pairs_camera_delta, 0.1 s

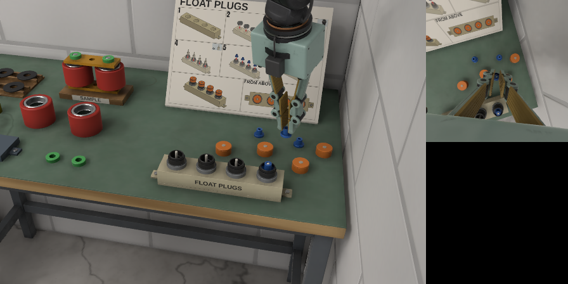R 169 -49 1021, 13 68 72, 81 34 -47, 13. Base. Camera 661, 2 -81 -58

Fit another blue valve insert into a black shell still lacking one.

position x=-38 y=+8 z=-34 rotation rx=-1.0 ry=-0.9 rz=+0.8 grip=-6 | base forward=+0 left=+0 turn_left=+0.0
